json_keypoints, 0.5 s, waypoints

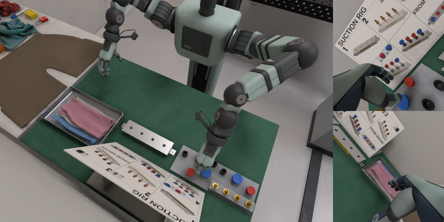R 430 -246 176, -1 0 -100, 100 1 -1, 81, tips 12 -11 103, 18 88 105, 4 90 105, -11 90 102. L 592 258 115, 0 0 -100, -100 -2 0, 34, tips 13 -16 105, 19 -62 105, 5 -63 105, -8 -34 56. Base. Camera 832 267 802, -45 -27 -85, -51 86 -1
{"right": {"points": [431.3, -246.9, 296.4, 379.8, -247.1, 176.9, 480.4, -245.9, 175.9], "thumb": [12.2, -10.6, 102.9], "index": [17.7, 88.1, 104.6], "middle": [3.6, 89.7, 105.2], "ring": [-10.7, 90.2, 102.2]}, "left": {"points": [591.5, 258.6, 235.1, 564.8, 257.8, 115.0, 618.5, 259.1, 115.1], "thumb": [12.8, -15.9, 104.6], "index": [19.5, -61.7, 105.2], "middle": [5.2, -62.7, 105.2], "ring": [-8.2, -33.8, 55.9]}, "base": [0.0, 0.0, 0.000]}

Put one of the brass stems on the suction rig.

{"right": {"points": [431.4, -246.6, 296.3, 379.9, -246.8, 176.8, 480.5, -245.6, 175.8], "thumb": [12.2, -10.7, 102.9], "index": [17.9, 89.4, 103.8], "middle": [3.8, 89.3, 104.9], "ring": [-10.6, 90.1, 102.3]}, "left": {"points": [616.7, 348.2, 200.6, 590.6, 347.6, 80.6, 643.0, 349.0, 80.7], "thumb": [12.7, -16.6, 104.2], "index": [19.4, -61.5, 105.2], "middle": [5.2, -61.7, 104.8], "ring": [-8.2, -33.8, 55.4]}, "base": [-0.1, -0.2, 0.000]}
